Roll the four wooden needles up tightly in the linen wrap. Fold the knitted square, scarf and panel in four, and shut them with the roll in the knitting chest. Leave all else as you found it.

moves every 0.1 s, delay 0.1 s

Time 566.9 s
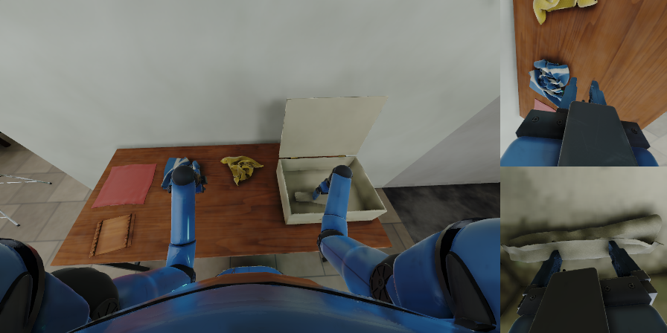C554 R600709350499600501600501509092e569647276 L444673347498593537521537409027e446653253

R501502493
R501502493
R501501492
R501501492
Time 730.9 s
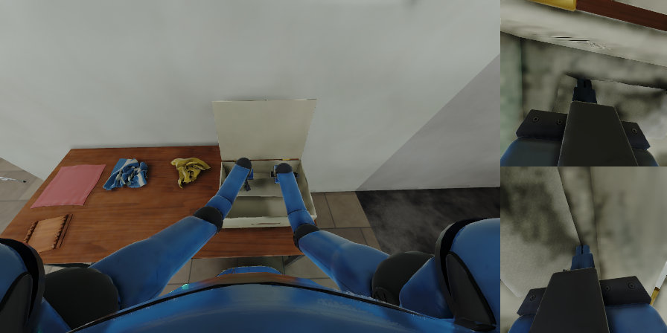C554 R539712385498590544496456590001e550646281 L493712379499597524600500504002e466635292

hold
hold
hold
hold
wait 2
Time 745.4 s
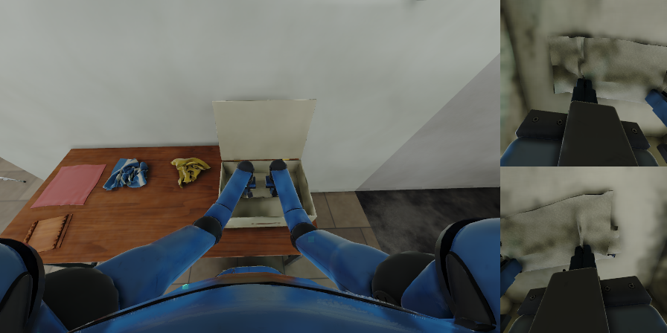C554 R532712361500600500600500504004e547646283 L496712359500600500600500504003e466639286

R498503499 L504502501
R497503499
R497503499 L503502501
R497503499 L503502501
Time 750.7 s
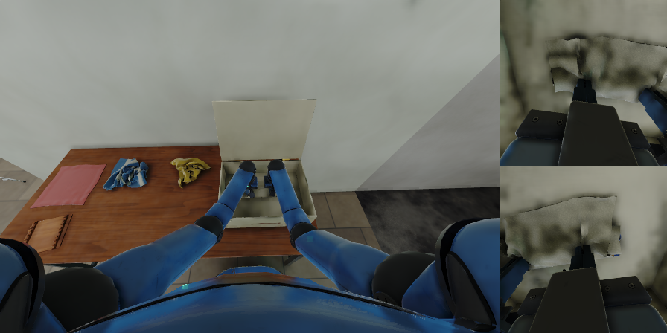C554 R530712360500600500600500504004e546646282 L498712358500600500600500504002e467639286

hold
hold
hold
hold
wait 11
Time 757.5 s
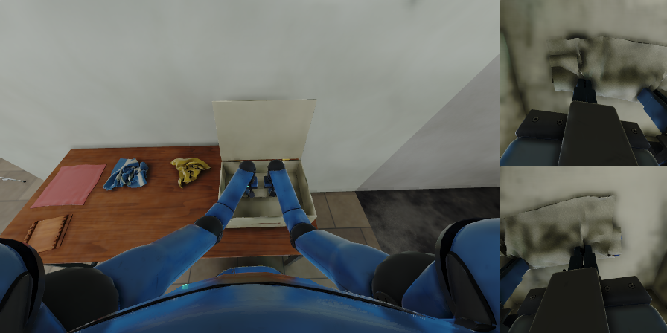C554 R530712360500600500600500504007e546646282 L498711358500600500600500504002e467639286

hold
hold
hold
hold
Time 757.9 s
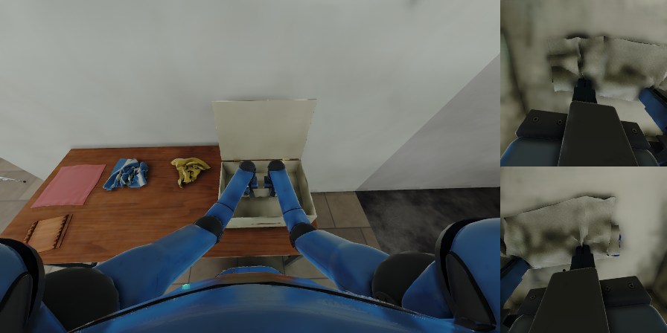C554 R530712360500600500600500504002e546646282 L498711358500600500600500504002e466639286

hold
hold
hold
hold
hold
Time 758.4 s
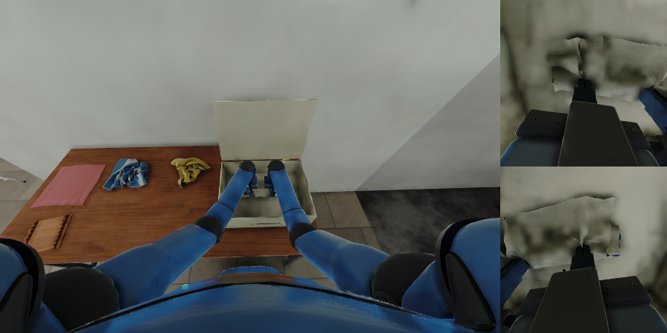C554 R530712360500600501600500504002e546646282 L498711358500600500600500504002e466639286

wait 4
L500499501
R500500499 L500498501
R500498499 L501497500
R500497500 L501496500
R499495500 L500495500
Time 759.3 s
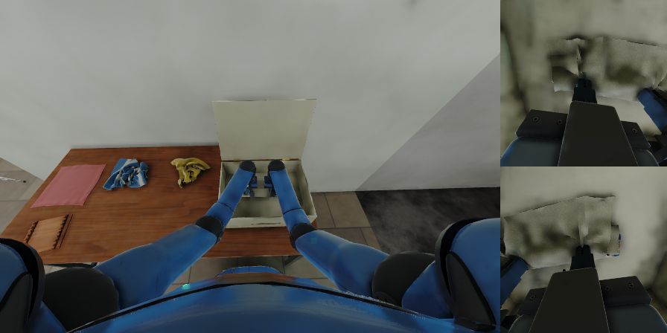C554 R530711360500600500600500504002e546646281 L498710358500600500600500504002e467639285

R499493500 L500495500
R500493500 L500495499
R500494500 L500495499
R500494500 L500495500
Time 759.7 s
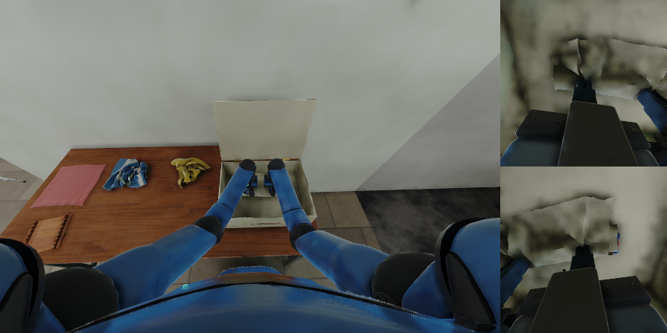C554 R530709360500600500600500504002e546646281 L498708358500600500600500504002e466639285

R500494500 L500495500
R500494500 L500495500
R500494500 L500496499
R500496500 L500496499
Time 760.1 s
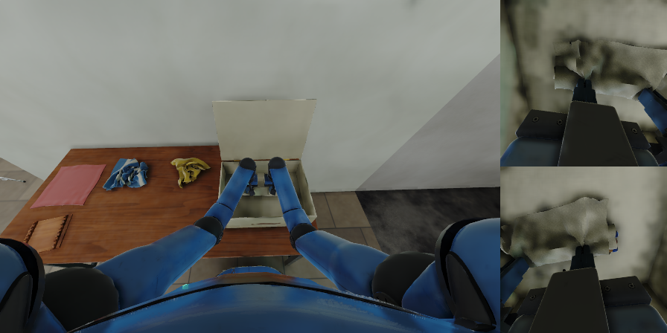C554 R530706360500600500600500504002e546646281 L498706358500600500600500504002e466639285

R500497500 L500497500
hold
hold
hold
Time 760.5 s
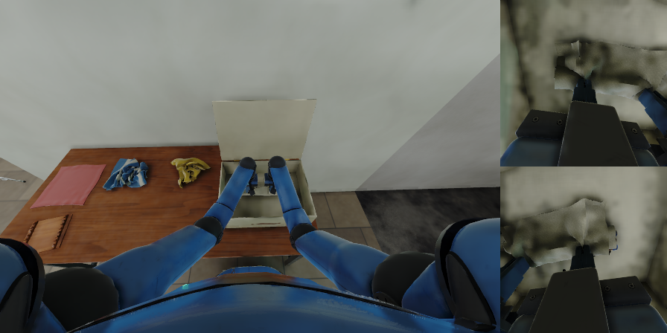C554 R530705360500600500600500504002e546646281 L498706358500600500600500504002e466639285

hold
hold
hold
hold
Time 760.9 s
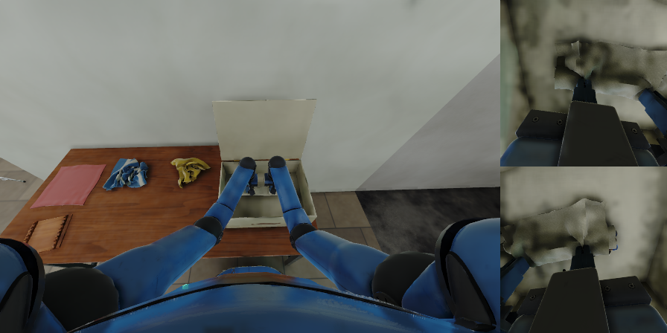C554 R530705360500600500600500504002e546646281 L498706358500600500600500504002e466639285

hold
hold
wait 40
R500499499 L500499499
R500498499 L500498499
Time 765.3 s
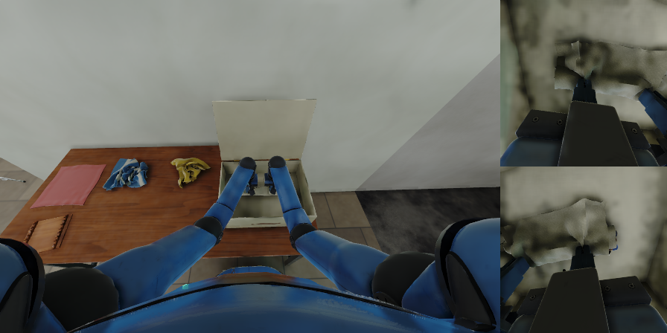C554 R530705360500600500600500504002e546646281 L498706358500600500600500504002e466639285

R500496500 L500496500
R500495500 L500495500
R500495500 L500495500
R500495500 L500495500
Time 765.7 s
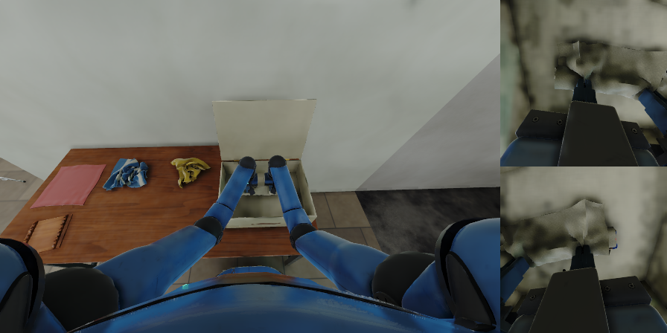C554 R530704360500600500600500504002e546646281 L498704358500600500600500504002e466640285

R500494500 L500495500
R500494500 L500495499
R500495499 L500495499
R500496499 L500495500
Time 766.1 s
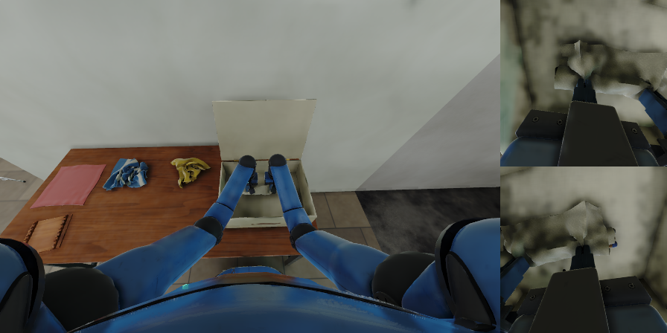C554 R530702360500600500600500504002e546646281 L498702358500600500600500504002e466640284

R500497500 L500496500
R499497500 L500497500
hold
hold
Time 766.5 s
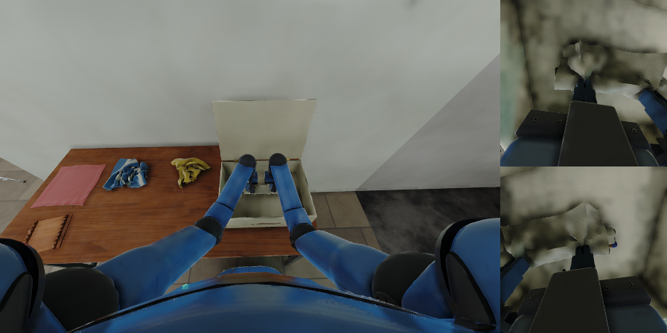C554 R530700360500600500600500504002e546646281 L498701358500600500600500504002e466640285

hold
hold
hold
R500499500 L500499499
R500498500 L500498499
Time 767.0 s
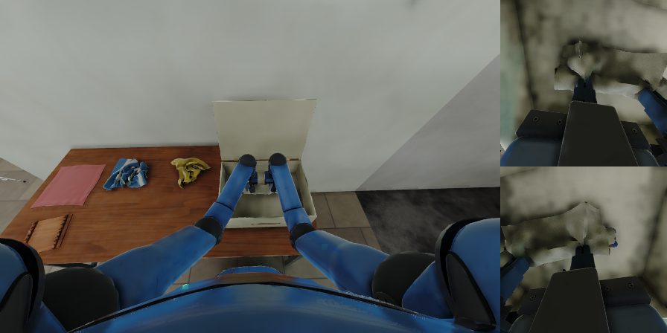C554 R530701360500600500600500504002e546646281 L498701358500600500600500504002e466640285

R500496500 L500497500
R500496500 L500496500
R500495500 L500495500
R500495499 L500495500
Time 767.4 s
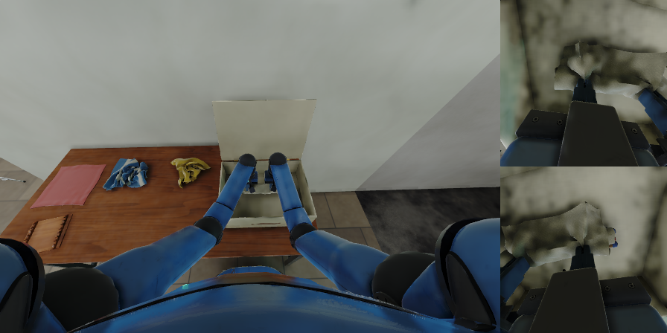C554 R530699360500600500600500504002e546646282 L498699358500600500600500504002e466640285

R500495499 L500495500
R500495500 L500495500
R500495500 L499495499
R500496500 L500495499
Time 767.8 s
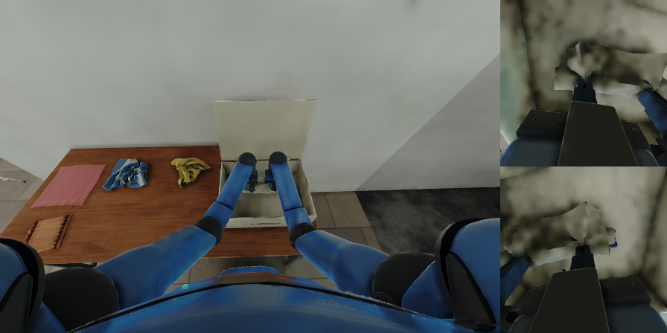C554 R530697360500600500600500504002e546646282 L498697358500600500600500504002e466640285

R500497499 L500497500
R500497500 L500498500
hold
hold
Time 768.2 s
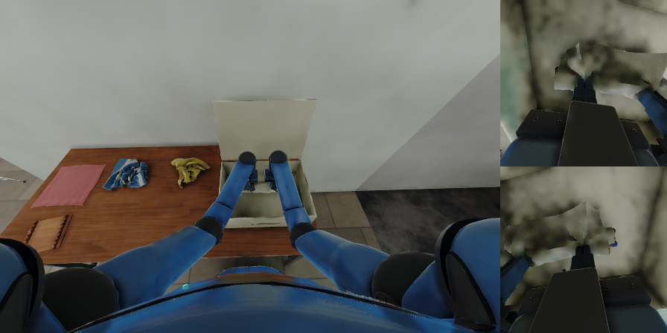C554 R530696360500600500600500504002e546646282 L498696358500600500600500504002e466640285

hold
L500499500
hold
hold
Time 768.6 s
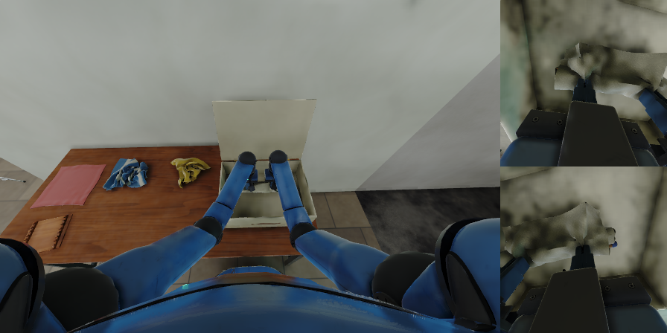C554 R530696360500600500600500504002e546646282 L498696358500600500600500504002e466640285

hold
hold
hold
R500499499
R500495499e500495500 L500495499e500496500
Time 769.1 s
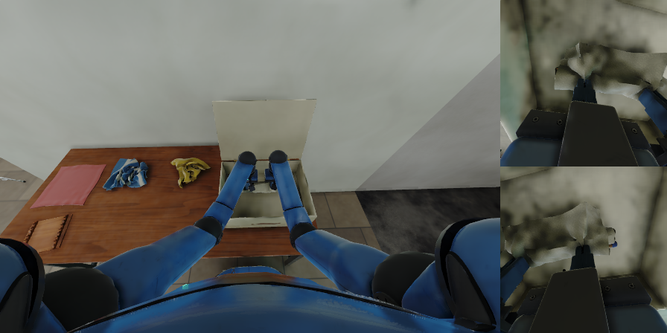C554 R530696360500600500600500504002e546646282 L498696358500600500600500504002e466640285

R500488500e500488501 L500488499e500488500
R500482500e500482501 L500483500e500483500
R500484499e500483500 L500484500e500483500
R500490499e500490500 L500490499e500490500
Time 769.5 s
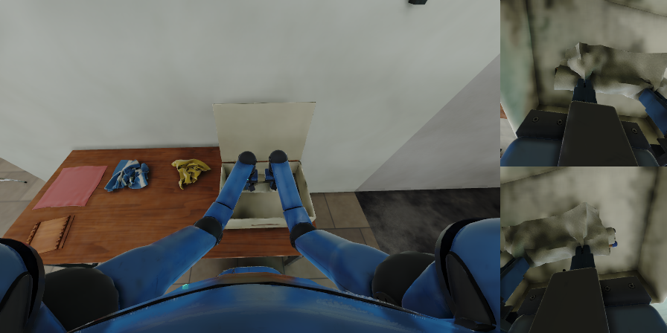C554 R530696360500600500600500504002e546646282 L498696358500600500600500504002e466640284

hold
L500499500
hold
hold
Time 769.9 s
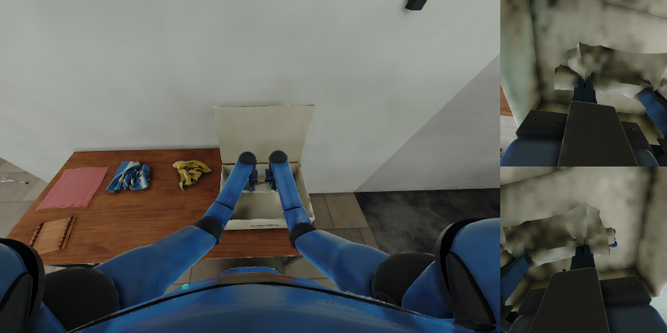C554 R530696360500600500600500504002e546646282 L498696358500600500600500504002e466640285

hold
hold
hold
hold
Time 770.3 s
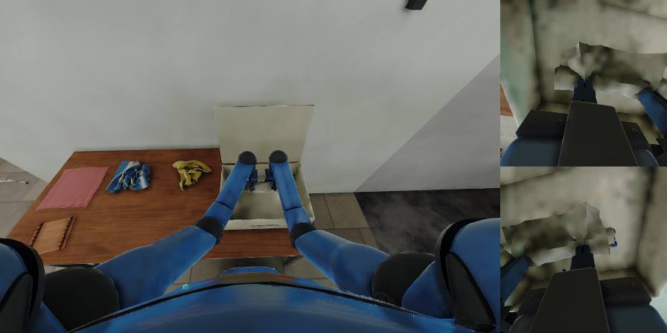C554 R530696360500600500600500504002e546646282 L498696358500600500600500504002e466640285

hold
R500500497499500500500 L500500497499500500500
R500500493498500500500 L500500493498500500500
R500499489497500500500 L500499488497500500500
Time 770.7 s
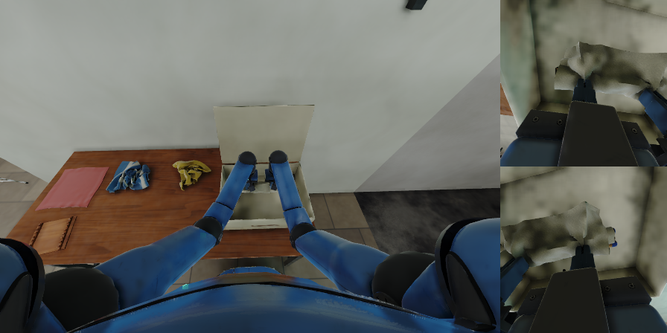C554 R530696358500600499600500504002e546646281 L498696357500600499600500504002e466640284

R501499485496500500500 L500499485496500500500
R501499483495500500500 L501499484496500500500
R501500482495500500500 L501500483495500500500
R501500481495500500500 L500500481495500500500
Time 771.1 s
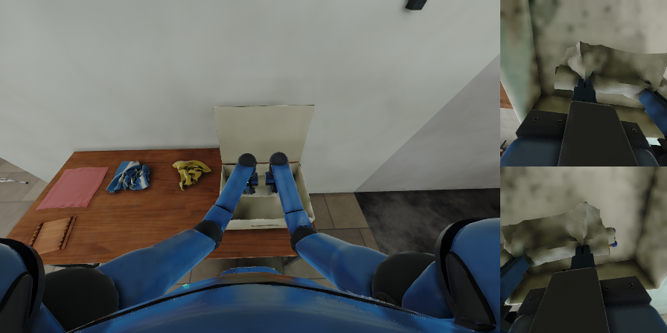C554 R530696351500600492600500504002e547647278 L498696350500600493600500504002e465642282

R501500482496500499500 L500500481496500500500
R501501482496500499500 L501501482497500500500
R501501482497500500500 L501502482497500500500
R500501483498500500500 L501501484497500500500
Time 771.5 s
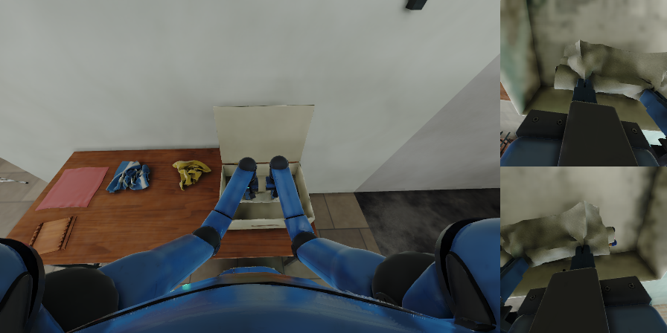C554 R531696344501599487600500504002e548649274 L498697342501599488600500504002e464644277

R500501485498500500500 L500501485497500500500
R501501489498500500500 L500501489
R500501492498500500500 L500501492499500500500
R500500496
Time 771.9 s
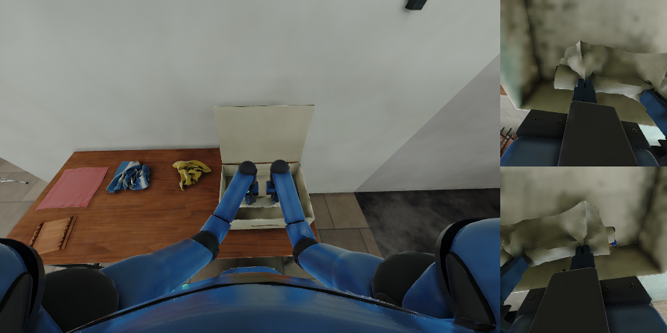C554 R531697338501599484600500503002e548650271 L498697337501599485600500504002e463646274

R500500499
hold
hold
hold
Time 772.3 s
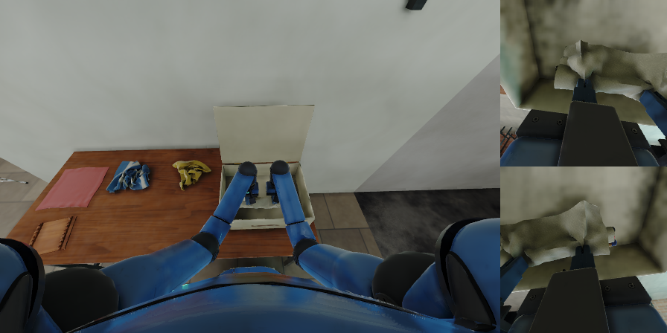C554 R531697338501599484600500504002e548650270 L498697337501599485600500504002e463646274

hold
hold
hold
hold
R500501500 L500501500499500500500
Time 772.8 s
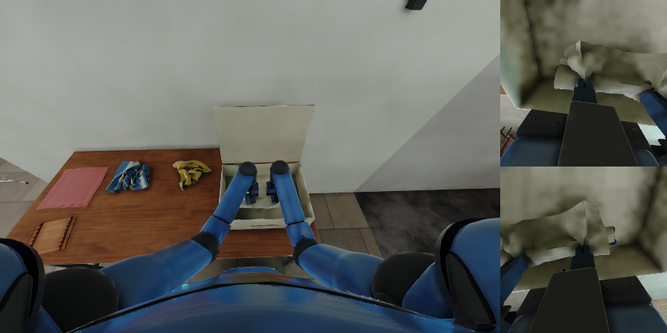C554 R531697338501599484600500504002e548650270 L498697337501599485600500504002e463646274

R500504500499500500500 L500504500498500500500
R500506501497500500500 L500506501497500500500
R500508501497500500500 L500508501497500500500
R500510501496500500500 L500510502496499500500
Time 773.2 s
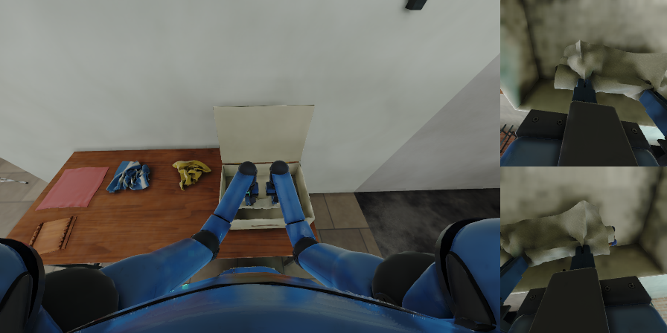C554 R531699339501598481600500504002e548650272 L498699337500598481600500504002e464645276

R500511502495500500500 L500511503496499500500
R500510504495500500500 L500510504495500499500
R500509505495500500500 L500509505495500499500
R500508507495500500500 L500508507495500500500
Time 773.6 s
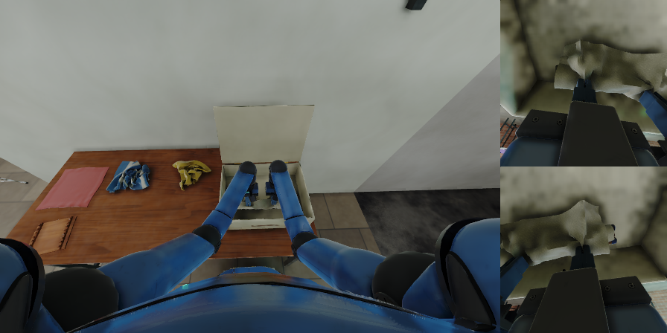C554 R531704340501597474600500504002e547648278 L498704339501597474600500504002e465642282

R500508508495500500500 L500507507495500500500
R499506509496500500500 L500506509496500500500
R499504510497500500500 L499505510497500500500
R499502510498500500500 L499503511498500500500
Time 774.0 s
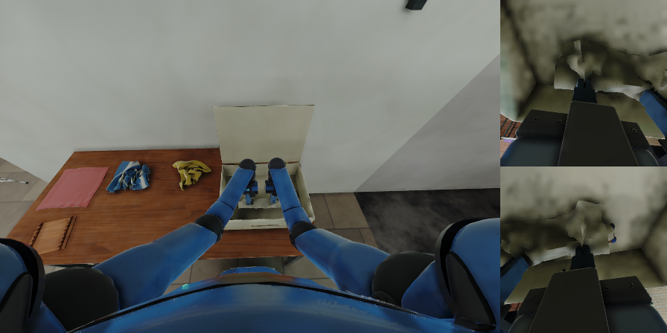C554 R531707343501594467600500504002e546644286 L498708342501595467600500504002e468636290

R500501511 L500501511
R500501512 L500500512
R500501512 L499500512
R499501512 L499500512
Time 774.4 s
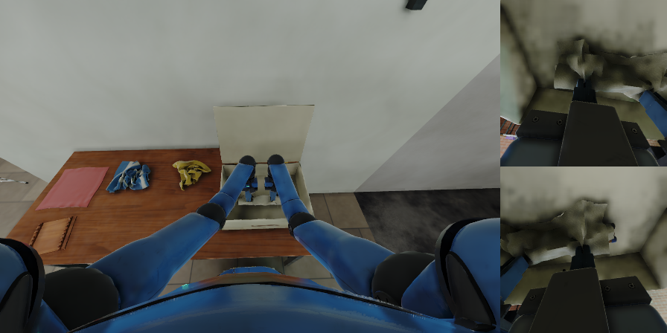C554 R531708349501594466600500504002e545640292 L498708347501594466600500504002e469630296

R499500513501500500500 L500501512501500500500
R500500513502500500500 L500501513502500500500
R500500512503500500500 L499500513502500500500
R500500511503500500500 L499499512502500500500
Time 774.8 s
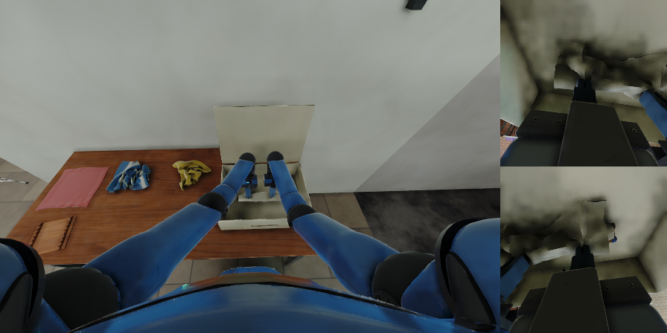C554 R531709354501594467600500504002e544637297 L498709353501595468600500504002e471623303

R500500510502500500500 L500500510502500500500
R500500508502500500500 L500500507502500500500
R499500506 L500499506502500500500
hold
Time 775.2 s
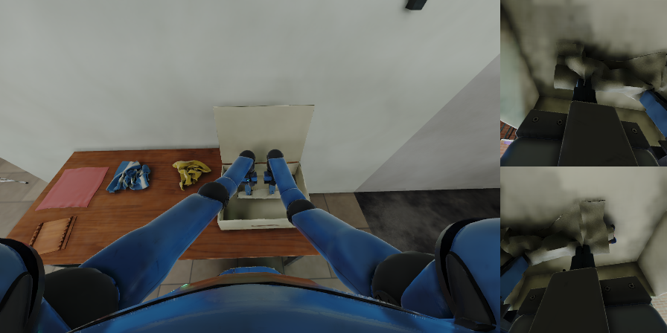C554 R530709358501595470600500504002e544635299 L498709356501595470600500504002e472619306

hold
hold
hold
hold
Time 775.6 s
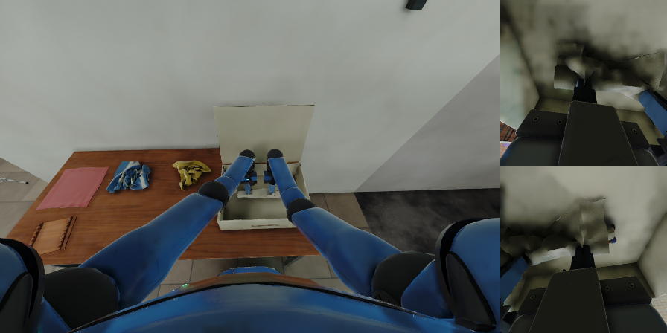C554 R530709359501596470600500504002e544635299 L498709357501596471600500504002e472619306

hold
hold
hold
hold
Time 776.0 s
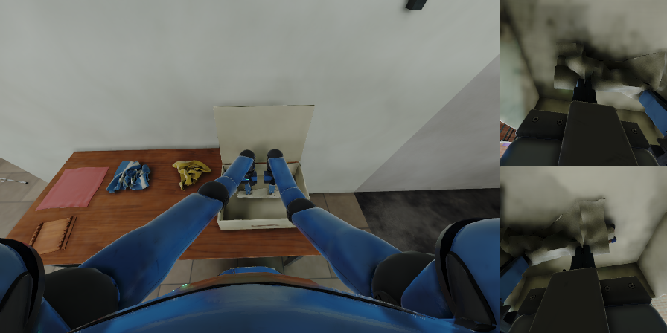C554 R530709359501595470600500504002e544635299 L498709357501596471600500504002e472619306

R500501502501500500500 L500501502501500500500
R500502504502500500500 L500503504502500500500
R500503506504500500500 L500504506504500500500
R500505508506500500500 L499505508505500500500
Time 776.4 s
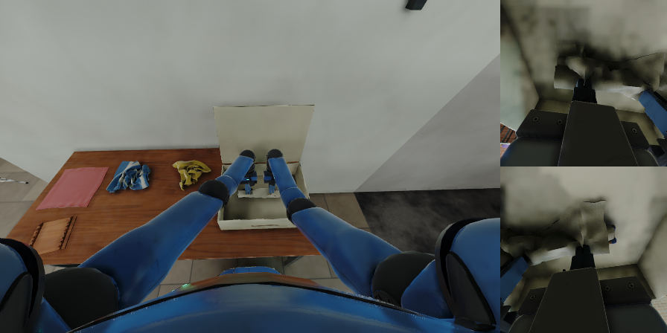C554 R530710360501596472600500504002e544635300 L498710359501596473600500504002e472618307

R500505509506500500500 L499505509506500500500
R499504511507500500500 L500503512507500500500
R499503513508500500500 L500503512508500501500
R500502513508500500500 L500502513508500501500
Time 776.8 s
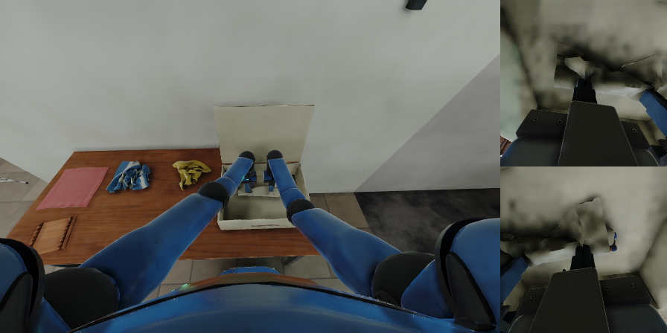C554 R530712364501598482600500504002e544635299 L497712363501598482600500504002e472620306

R500501513508500501500 L500502513508500500500
R500501513508500501500 L499501514508500500500
R499502513508500500500 L499501513508500500500
R499501513508500500500 L500501513508500500500
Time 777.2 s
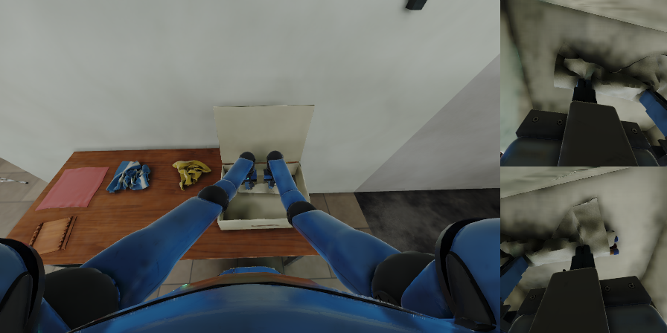C554 R530713370500600492600500504002e544636297 L497713368500600493600500504002e471622304

R499501512508500500500 L500501512507500500500
R500501510507500500500 L500501510506500500500
R500501507505500500500 L499501508505500501500
R500500506504500500500 L499500506504500501500
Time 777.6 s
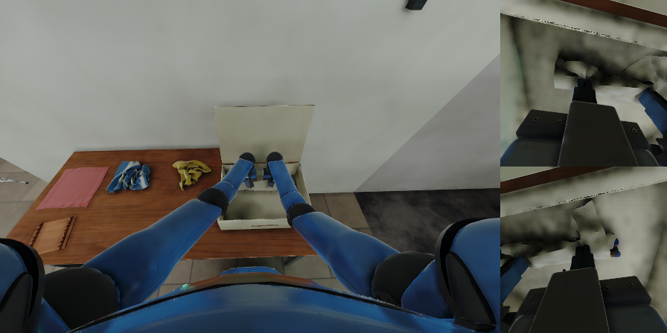C554 R530714375500600504600500504002e544637296 L497714374500600504600500504002e471624303

L500499503
L500500501501500500500
L500500500
hold
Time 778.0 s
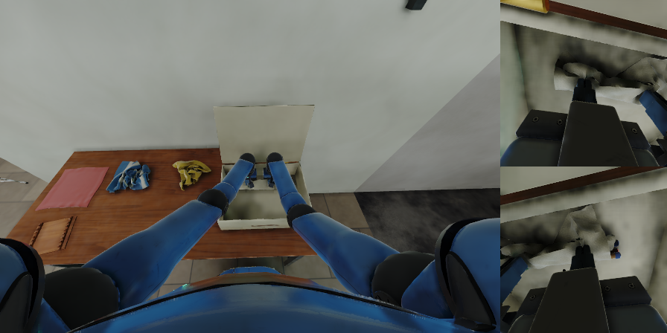C554 R530714376500600507600500504002e544638296 L497714375499600507600500504002e471624302

hold
hold
hold
R500499502501500500500 L500499502501500500500
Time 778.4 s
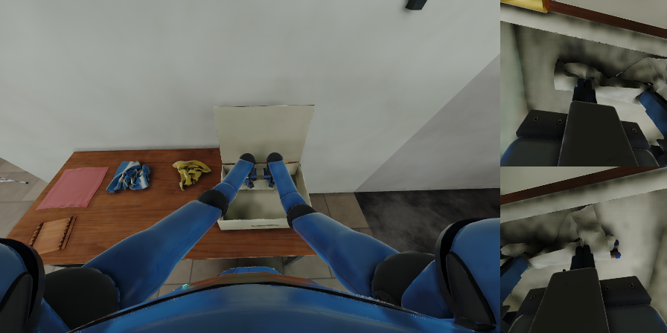C554 R530714376500600507600500504002e544638296 L497714375499600507600500504002e471624302

R500498504503500500500 L500498504503500500500
R500497507506500501500 L500497506506500500500
R499496508507500501500 L499496507507500500500
R500495509508500500500 L499495510508500500500
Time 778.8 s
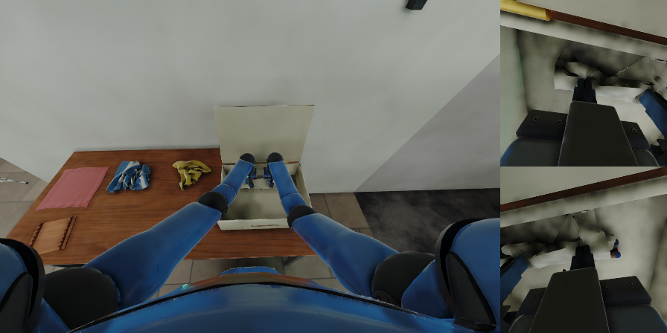C554 R530713378499599512600500504002e545638294 L497713377499599512600500504002e470626300

R500495511510500500500 L500495511510500500500
R499496511511500500500 L500496511511500501500
R499497511510500500500 L500497511510500501500
R499497511510500500500 L500497511510500500500
